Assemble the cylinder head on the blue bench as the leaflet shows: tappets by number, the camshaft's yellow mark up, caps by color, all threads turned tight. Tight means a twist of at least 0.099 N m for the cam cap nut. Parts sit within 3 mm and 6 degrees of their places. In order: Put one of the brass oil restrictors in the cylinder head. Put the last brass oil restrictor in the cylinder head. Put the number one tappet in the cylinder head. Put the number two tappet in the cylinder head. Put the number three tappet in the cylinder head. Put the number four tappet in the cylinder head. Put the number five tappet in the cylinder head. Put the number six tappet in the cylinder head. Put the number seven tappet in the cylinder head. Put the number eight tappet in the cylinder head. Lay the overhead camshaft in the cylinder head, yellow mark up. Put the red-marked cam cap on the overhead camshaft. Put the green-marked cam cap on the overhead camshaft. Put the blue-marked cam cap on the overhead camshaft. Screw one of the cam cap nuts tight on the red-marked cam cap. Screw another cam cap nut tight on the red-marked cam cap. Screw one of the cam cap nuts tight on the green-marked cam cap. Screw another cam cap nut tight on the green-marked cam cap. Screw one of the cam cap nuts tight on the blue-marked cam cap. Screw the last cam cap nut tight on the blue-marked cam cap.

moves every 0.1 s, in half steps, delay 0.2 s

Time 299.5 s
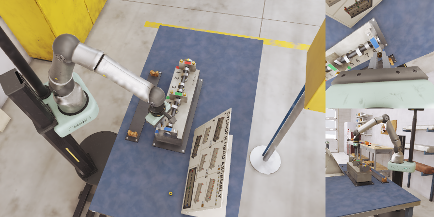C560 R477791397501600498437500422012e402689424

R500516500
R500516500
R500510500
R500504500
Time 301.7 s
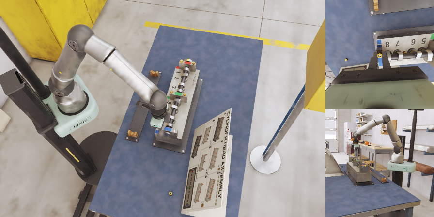C560 R477795397498600501548500588012e412692440

R500502500501618498500
R500502500501618498500
R500500500500616500500
R500500500500616500500
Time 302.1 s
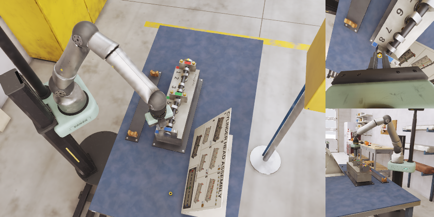C560 R477795397500600502599500517012e415694446

R500500500500616500500
R500500500500616500500e520518541
R500500500498616499500
R500500500500608500500
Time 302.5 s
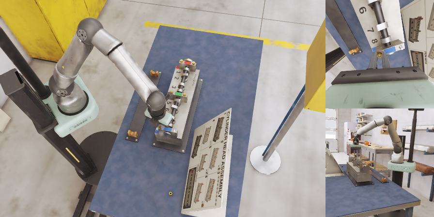C560 R477795397501600501575500434012e419697454

R500500500500566500500
R500500500498522499500
hold
R500500500500500500500
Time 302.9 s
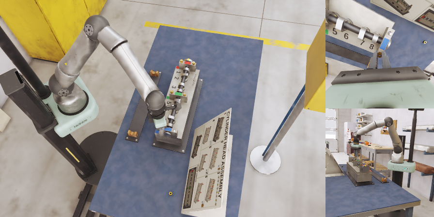C560 R477795397502600500522500402012e421700459

hold
R500500500500500500510
R500500500500500500509
hold
hold
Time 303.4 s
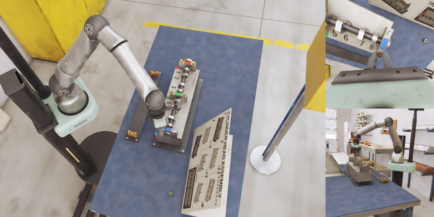C560 R477795397502600500521499402021e421700459

R500500500500492500500
R500500500500452500500
R500500500499410502500
R501500498499390502500
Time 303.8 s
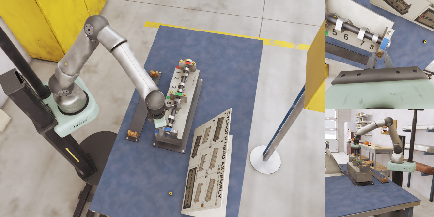C560 R477795397502600500536499407021e420699458

R503498499500386500500
R500498500500388500500
R500500500500388500500
R500500500499386502500
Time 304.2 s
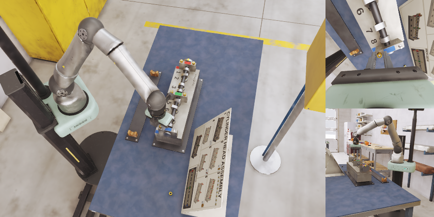C560 R477795397501600501594499466021e416695450

R500500500499386502500
R500500500500388500500
R500500500500388500500
R500500500500388500500
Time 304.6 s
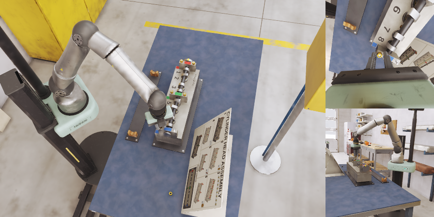C560 R478795397500600500586500551021e413693443

R500498500500388500500
R500500500500386500500
R499500502500386500500
R499500502500388500500
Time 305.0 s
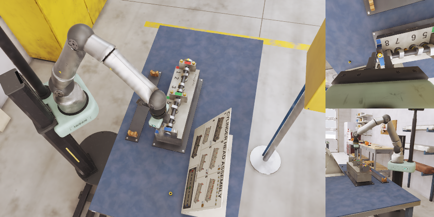C560 R478795397499600500516500599021e410691438

R500500500500388500500
R501500498500388500500
R500500500500386500500
R500498500500386500500
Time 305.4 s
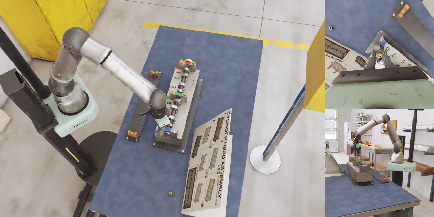C560 R478795397500600499435500576021e408690432

R500498500500388500500
R500500500500388500500
R500500500500388500500
R500500500500388500500
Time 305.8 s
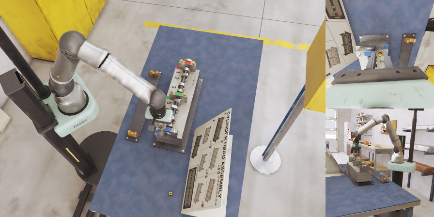C560 R478794397500600499401500510021e406690429

R500500500500394500479
R500500500500434500500
hold
hold
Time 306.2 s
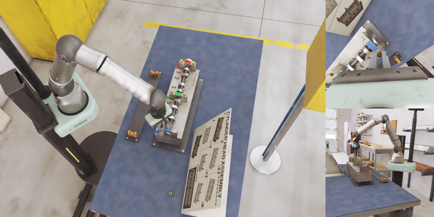C560 R477794397500600499425500434012e404690424

R500500500500508500500
R500500500500548500500
R500500500500592500500
R500500500500610500500
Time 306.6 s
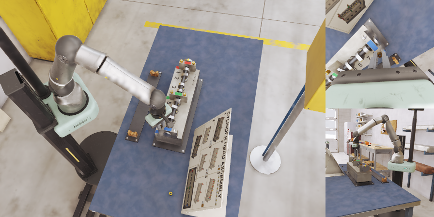C560 R477794397500600500416500446012e404690424

R500500500500614500500
R500500500500612500500
R500500500500612500500
R500500500500614500500e513502528
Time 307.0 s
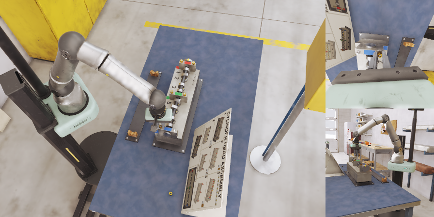C560 R477794397500600500404500528012e406690429

R500500500501614498500
R502500501500612500500
R502500501500614500500
R502500501500614500500
